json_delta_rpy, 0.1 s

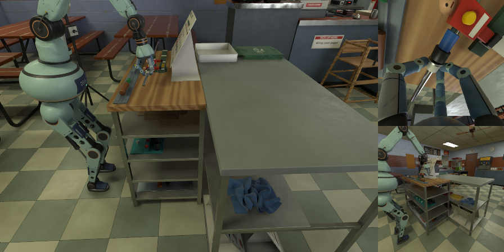R 490 -77 914, 17 -5 -98, 99 0 17, 15, tips 0 -36 146, 5 2 146, -6 1 147. Base. Camera 664 -1225 1332, 3 83 -56, 100 -4 0

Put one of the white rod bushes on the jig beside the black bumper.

{}
